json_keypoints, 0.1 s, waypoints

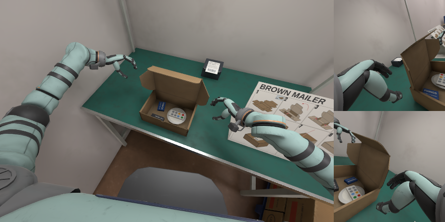R 423 -144 952, 18 48 -86, 96 10 26, 48, tips 13 9 104, 18 69 105, 4 70 105. L 572 252 995, -6 -54 -84, -75 58 -32, 49, tips 13 -9 104, 18 -70 106, 4 -70 105. Base. Head 7 52. Camera 106 10 1404, 54 8 -84, 13 -99 -1
{"right": {"points": [401.0, -202.0, 1054.4, 390.2, -147.5, 942.7, 455.8, -140.7, 960.6], "thumb": [13.1, 8.5, 104.0], "index": [17.6, 69.3, 105.1], "middle": [3.7, 69.7, 105.1]}, "left": {"points": [579.5, 316.8, 1095.7, 546.3, 272.0, 984.0, 597.7, 231.9, 1006.0], "thumb": [13.0, -8.7, 104.2], "index": [18.2, -70.0, 105.6], "middle": [3.6, -70.3, 105.1]}, "base": [0.0, 0.0, 0.000], "head": [0.130, 0.914]}

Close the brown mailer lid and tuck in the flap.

{"right": {"points": [436.7, -225.8, 1069.5, 426.7, -170.4, 958.1, 492.6, -165.3, 975.8], "thumb": [13.1, 8.4, 104.1], "middle": [3.8, 69.3, 105.1]}, "left": {"points": [612.3, 286.9, 1083.5, 575.0, 246.5, 971.4, 626.5, 204.8, 990.5], "thumb": [13.1, -9.4, 105.0], "index": [18.1, -69.0, 105.6], "middle": [3.0, -71.1, 105.5]}, "head": [0.133, 0.912]}
